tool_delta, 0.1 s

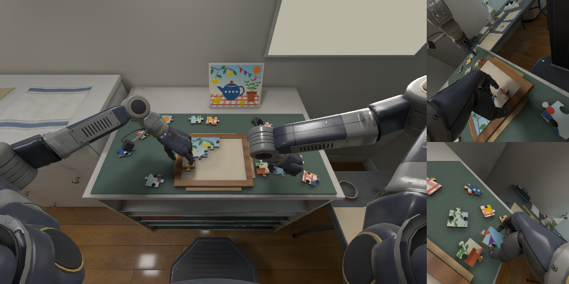R 235 540 277, 3 100 0, 98 -3 19, 27, tips 15 17 124, 15 75 125, 6 43 69, -10 41 61, -22 40 56. L -113 538 308, 3 100 -1, -95 3 33, 32, tips 15 -14 125, 15 -79 125, 6 -44 73, -10 -40 65, -22 -39 59. Base. Head 0 54. Camera 606, 0 81 59, 100 0 0

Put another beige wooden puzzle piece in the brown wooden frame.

R541464497500501462485t500505499i500496499m500500500r500500500l500500500 L521520499500501539499t500500500i500500500m500500501r500500500l500500501 B500500500
